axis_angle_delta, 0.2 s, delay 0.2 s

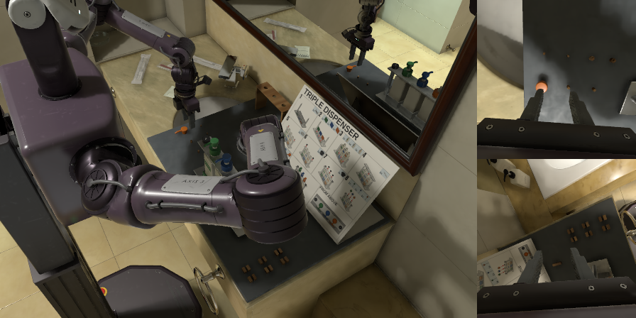R 439 -271 230, 24 -20 -95, -90 31 -29, 46. L 435 322 91, -1 0 -100, 1 -100 0, 42. Base. Camera 31 -716 1080, 35 58 -73, 87 -50 1

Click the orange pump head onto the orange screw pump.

right position: 0.0 0.0 0.0
left position: -0.8 3.1 -1.3; rotation: 0.82 -0.55 0.14 0.2
base: 0.0 0.0 0.0
